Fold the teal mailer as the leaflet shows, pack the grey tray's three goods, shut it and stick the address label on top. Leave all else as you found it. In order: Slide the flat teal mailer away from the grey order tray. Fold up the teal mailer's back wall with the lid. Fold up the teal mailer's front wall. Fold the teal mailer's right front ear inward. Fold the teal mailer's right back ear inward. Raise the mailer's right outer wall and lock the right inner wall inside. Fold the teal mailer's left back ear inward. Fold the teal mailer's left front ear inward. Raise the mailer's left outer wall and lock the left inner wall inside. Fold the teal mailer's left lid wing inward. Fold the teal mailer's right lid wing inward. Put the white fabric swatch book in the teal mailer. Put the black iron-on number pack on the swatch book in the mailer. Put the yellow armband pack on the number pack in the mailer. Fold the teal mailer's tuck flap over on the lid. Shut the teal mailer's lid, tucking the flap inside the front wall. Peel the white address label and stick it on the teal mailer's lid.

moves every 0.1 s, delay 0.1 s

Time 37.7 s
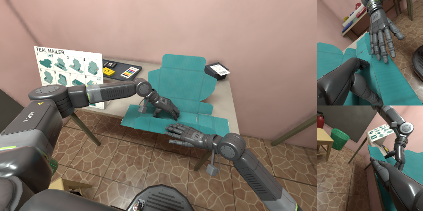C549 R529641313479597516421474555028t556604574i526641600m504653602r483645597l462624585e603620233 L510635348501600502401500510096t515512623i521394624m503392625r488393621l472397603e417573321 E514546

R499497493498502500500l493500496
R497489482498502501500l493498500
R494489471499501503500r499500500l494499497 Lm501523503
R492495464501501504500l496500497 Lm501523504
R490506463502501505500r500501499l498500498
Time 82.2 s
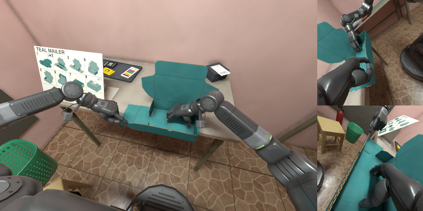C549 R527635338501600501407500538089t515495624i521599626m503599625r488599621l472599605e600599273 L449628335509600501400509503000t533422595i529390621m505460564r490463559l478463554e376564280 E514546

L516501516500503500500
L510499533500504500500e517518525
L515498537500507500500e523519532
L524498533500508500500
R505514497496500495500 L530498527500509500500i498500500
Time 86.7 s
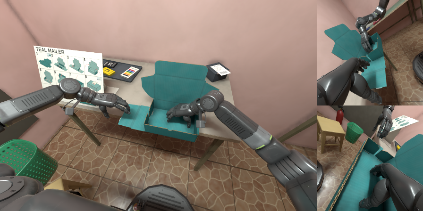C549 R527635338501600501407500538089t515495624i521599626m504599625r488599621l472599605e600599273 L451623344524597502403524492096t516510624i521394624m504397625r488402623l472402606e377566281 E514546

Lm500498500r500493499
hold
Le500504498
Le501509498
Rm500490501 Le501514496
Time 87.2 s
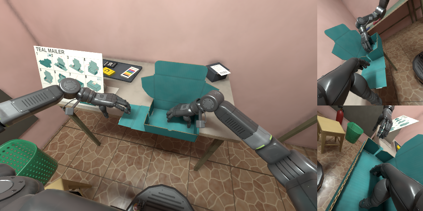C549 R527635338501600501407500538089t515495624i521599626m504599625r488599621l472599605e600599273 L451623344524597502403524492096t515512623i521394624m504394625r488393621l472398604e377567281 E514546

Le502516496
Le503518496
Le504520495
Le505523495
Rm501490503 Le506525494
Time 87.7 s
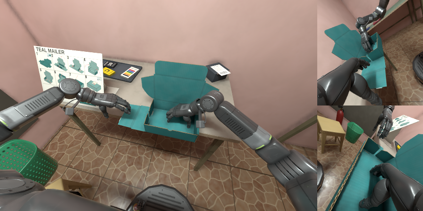C549 R527635338501600501407500538089t515495624i521599626m504599624r488599621l472599605e600599273 L451623344524597502403524492096t515512623i521394624m504394625r488393621l472398604e378574279 E514546

Le508527495
Le511530495
Le513532495
L500501500500500500500e514533493
Rm500489503 L492508492501495496500e506527476
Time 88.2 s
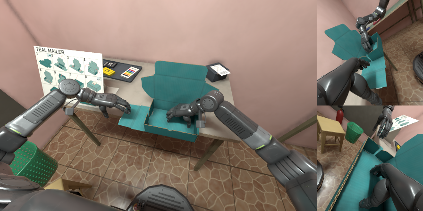C549 R527635338501600501407500538089t515495624i521599626m504599625r488599621l472599605e600599273 L451623345524597502403524492096t515512623i521394624m504394625r488393621l472398604e382587277 E514546

L482516483502489492500e501527454
L472523479502485489500e500526440
L467525483503484488500
R505514496 L466526490504484487500
L466528494504484487500
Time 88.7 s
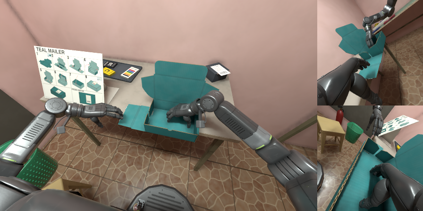C549 R527635339501600502407500538089t515495624i521599626m504599626r488599621l472599605e600599274 L440631338537592512411539475096t515512623i521394624m504394625r488393621l472398604e384601258 E514546

L472534497504485489500
Rm501489502 L480539498503487491500
L495541500502490495500
L508540500501493497500
Rm501489501 L519531501
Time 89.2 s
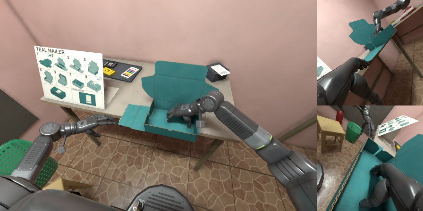C549 R527635338501600502408500538089t515495624i521599626m504599626r488599621l472599605e600599274 L431648337547584526426554460096t515512623i521394624m504394625r488393621l472398604e394612243 E514546

L523520501500498500500
L518497502
L509477501e491492497
Rm501488502 L504462501500502500500
L504458501500504500500
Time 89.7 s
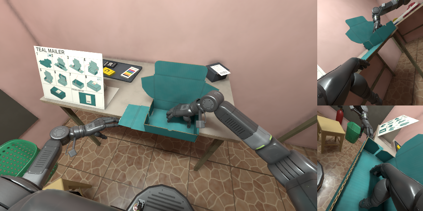C549 R527635338501600501408500538089t515495624i521599626m504599625r488599621l472599605e600599273 L437650337547584527427554458096t515512623i521394624m504394625r488393621l472398604e398616241 E514546

L510458506500508500500
L515458511500511500500
L520458514499513501500
Rm501488503 L524459515499514502500m500498500
L529462514499514504500
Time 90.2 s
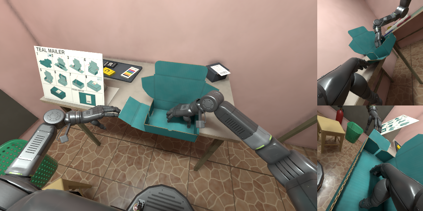C549 R527635338501600501408500538089t515495624i521599626m504599625r488599621l472599605e600599273 L443630340550584519421554470096t515512623i521394624m504395626r488393621l472398604e391609249 E514546

L533465513499514504500t500498501i500502501m500500499r500502500l500499499
L535469512499513505500t500497501i500504501m500500499r500503500
L536472512499513504500t500492502i499508502m500502500r500505500l500501500
L537477511499513504500t500482504i499512503m500505501l499499500
L539480511499513504500t500477504i499514502m500507501r500505500l499500500
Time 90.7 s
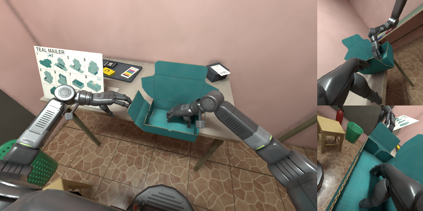C549 R527635338501600502408500538089t515495624i521599626m504599625r488599621l472599605e600599273 L458615345547588507413548488093t515507625i521401626m504397625r488397622l473402605e389603270 E514546

L539485506500509504500t500475502i500514501m500508500r500503500
L539488500500505504500t500484501m500504500r500505500l500502501
L536493496500505505500t501483499i500509499m500505500
L533496497500506505500t501485497i500509499m500505500r500505500l500502501
L529501499500508506500t501486496i500509498m500506499
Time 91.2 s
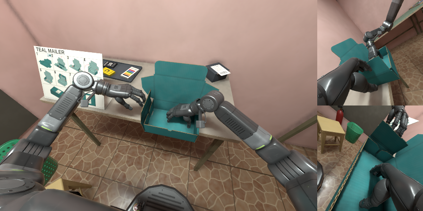C549 R527635338501600502408500538089t515495624i521599626m504599625r488599621l472599605e600599273 L475609346541591500409541499048t516476627i520419627m504407626r488403621l473404606e396601286 E514546

Rm501487502 L528505499500509506500t499504498i501508499m500523499r500523500l500517503
L525509499500509506500t499515499i501499499m500518499r500517500
L524512499501509506500t499513500i500499500m500517499r500515500l500515501
L520515500501509505500t500512499i500493499m500501499r500499500l500500499
Rm500488502 L518518501501508504500t500502500i500495501m500498500r500501500l500501500
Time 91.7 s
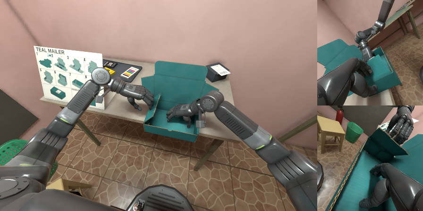C549 R527635338501600502408500538089t515495624i521599626m504599625r488599621l472599605e600599273 L487613345532595496406532513036t515481625i521428625m504430625r488424622l473422609e406602296 E514546

L514520501501507503500t500506500i500488501m500489501r500495500l500494500
L511521501501506503500t499500500i500492501m500494501r500500499l500498500
L508522500500503503500t500505500i500487500m500491501r500495500l500495500
L506522500500501503500t500501500i500500499m500495501r500499500l500500499
L505519499501500505500i500503500m500496501l500500499
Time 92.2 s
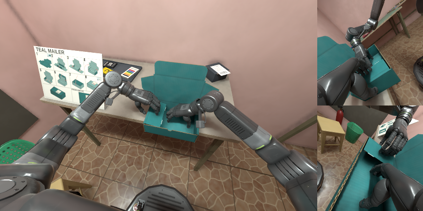C549 R527635338501600501407500538089t515495624i521599626m504599625r488599621l472599605e599599273 L491622345527596494406527522054t515486624i521415626m504420625r488419621l472416609e412604299 E514546

L504516500502500507500t500497500i500501500m500499500r500502500l500501500
L503513500502500508500t500496500i500504500r500504500l500503500
L501512500502500508500t500494500m500502500r500504500l500504501
L500510500502500508500t500493499m500503499r500501500l500504500
L499509500501500507500t500494499i500504500m500504500r500501500l500503500
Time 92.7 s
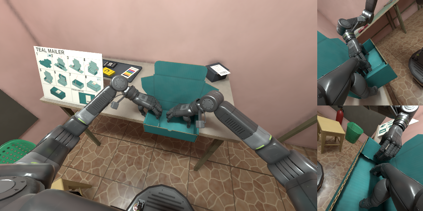C549 R527635338501600501407500538089t515495624i521599626m504599625r488599621l472599605e599599273 L492629345517599496404517523048t515482624i521420625m504419625r488422622l472421609e413604300 E514546

Rm501488501 L499508501501501505500t500495499i500504500m500504500l500503500
L498507502501502503500i500505500l500503500
L497505502500503501500t500497500i500504500m500503500r500501500l500503500
L497504502500503499500t500497500i500504500m500503500
L497503502499503498500t500497500i500504500r500501500l500502500
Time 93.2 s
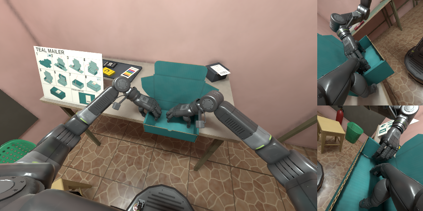C549 R527635338501600501407500538089t515495624i521599626m504599624r488599621l472599605e599599273 L491632345511599497404512526037t515475623i521424625m504423625r488423622l472425609e414604300 E514546

L496502502499503497500t500496499i500505499m500503499r500501500l500503500
Rm500487503 L496500501499503497500t500495499i500506499m500504499r500501500
L496499501499503497500t500494499r500501500l500502500
L498498501499503497500t501495499i500506499m500503500r500502500
L499498501499503497500t501495499i500507499m500504500l500502500
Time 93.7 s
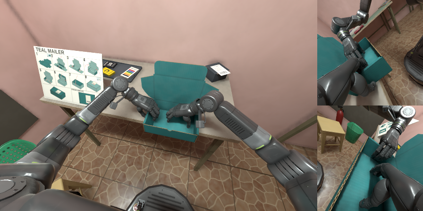C549 R526635338501600501407500538089t515495624i521599626m504599625r488599621l472599605e599599273 L489633346516599495406517530028t515469623i521426625m504426625r488424622l472428609e414604300 E514546

Lt501495499i500508499r500502500
Lt500494499i499509499m500505499r500502500l500502500
Lt500493499i499510499m500505499l500502500
Lt500492498i500511498m500506499r500502500
Lt501490497i500512498m500506499r500502500l500502500
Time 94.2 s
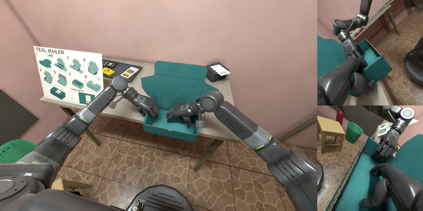C549 R526635338500600501407500538089t515495624i521599626m504599625r488599621l472599605e599599273 L489632346518598494407519532022t516465622i521428626m504429625r488427622l472431609e414604300 E514546

Lt501489496i500513497m500507498r500503499l500502500
Lt501488496
Lt501486495i499514497m501507498r500502500l501502500
hold
L499499501500501499500t501484494i500515496m501508498r500502500
L498499501498500494500t501483494r500503500
L498499501497500492500t502482493i500516496m500509498
L498499501
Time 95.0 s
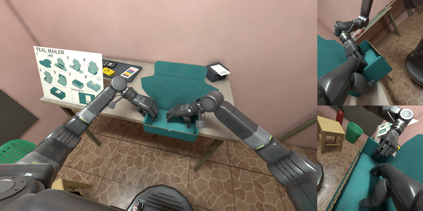C549 R526635338500600501407500538089t515495624i521599626m504599625r488599621l472599605e599599273 L489632346522597493408523532020t516464622i521429626m504430626r488431621l473434609e414605300 E514546

L499498501t502480492i499518495m500510497r500503499l500502500
L499498501500500499500
Lt502478491i499520494m500511496r500504499
Lt502477490l500502500
Lt502477489i499519494l500503499
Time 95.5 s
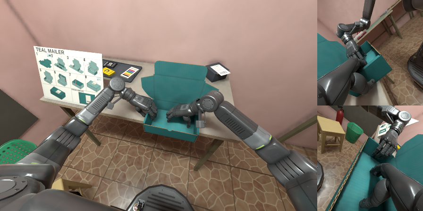C549 R527635338500600501407500538089t515495624i521599626m504599625r488599621l472599605e599599273 L489632346526596491409527532015t516462622i521432625m504433625r488434621l473435609e414605299 E514546

Lt503476489i499518494m501509497r500502500
Lt503475488i499518494r500502500
Lt503474487i500518494m501508497r500503500
Lt504473486i500518494r500503499
Rm501488502 L502497500499500497500t504473486i499517494m500507498r500503499l500501500
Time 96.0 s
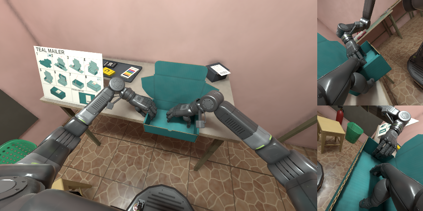C549 R527635338501600501407500538088t515495624i521599626m504598625r488599621l472599605e600599273 L488633346526596491409527532006t516459621i521438624m504438624r488437621l473437608e414605299 E514546

L502496500497500493500t504472485i499517494m500507498r500503499
L501496500497500491500t504472484i499518493m500507498
Rm500490502 Lt504471484
Lt504470483r500501500
Rm500490502 Li499517494
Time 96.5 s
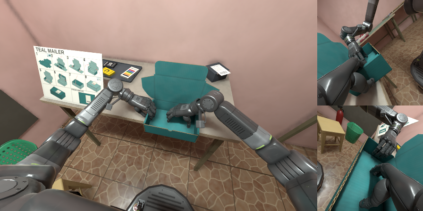C549 R527635338501600501407500538088t515495624i521599626m504597625r488599621l472599605e599599273 L488632346532594489411534531004t516459622i521440624m504441624r488440620l472438609e414607297 E514546

hold
Rm500491502
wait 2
Rm500492502 L503498499502501505500
L505499498504501512500
L506500497506501518500t505469482r500502500
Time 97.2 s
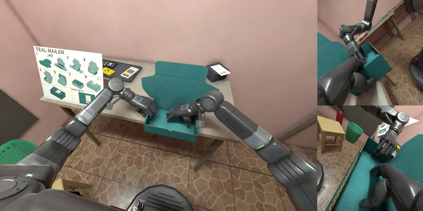C549 R527635338501600501407500538088t515495624i521599626m504597625r488599621l472599605e600599273 L489632346527596491410528532004t516459622i522440625m504440624r488440620l472438609e414606298 E514546

R505513496m501494502 L506502497507500520500
R503507497497500497500 L506504497507500521500
R501500498498500499500 L506505497506500520500
R499493498499500501500m501495502 L505506497504500514500m500505498r501502500
R499488501499500502500 L504506499
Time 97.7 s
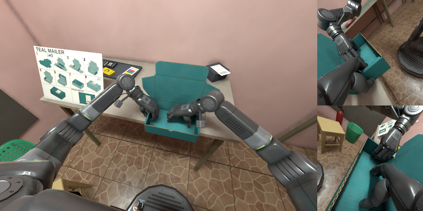C549 R527635338500600501408500538086t515495624i521599626m504594626r488599621l472599605e600599273 L490632346497600501406496533004t516459622i522440624m504441623r488441620l473438609e416601304 E514546

R506488509500500502500m500502500 L510505507500500501500
R516493517m499506499 L518505516
R524498522m499506498 L524505523499501499500m500504499r500502499
R527499524 L526504525499500499500
R526500524m500502499 L526504525499500499500
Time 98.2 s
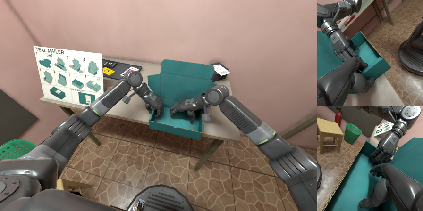C549 R532632344498600501408498538088t515495624i521599626m504597626r488599621l472599605e600597274 L497632352496600501406496534004t516459622i522440624m504441624r488441621l473438609e423600308 E514546

R525499523 L525504524500500499500
R525499522 L525503525500500498500
R524500521500499500500 L523503523t503476488i498512496m500504499
R517506514500499499500 L516503515500500499500t501491497i499504499m500501500r500501500
R509512505499500498500 L507503506t500501500i500499500m500499500r500499500l500499500
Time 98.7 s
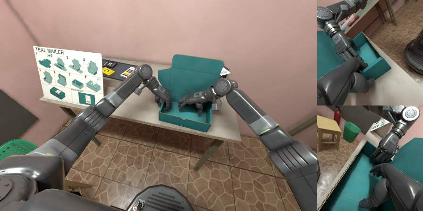C549 R543632354498600501407498538089t515495624i521599626m504598625r488599621l472599605e599593278 L507632362500600500406500534004t516459622i522440624m504440624r488441621l473438609e438596315 E514546

R504514499499500497500 Lt500501500i501499500l500498500
R503511497499500496500 L499502499t500499500i501500500r500500499l500499500
R503510497499500495500 Lt500499500i501500500r500499500l500499500
R504513496498500495500 L499498499t500502500i500497500m500497500r500497500l500497500
R504513497m500499502 L499483500t500514500i500489500m500489500r500490501l500491500
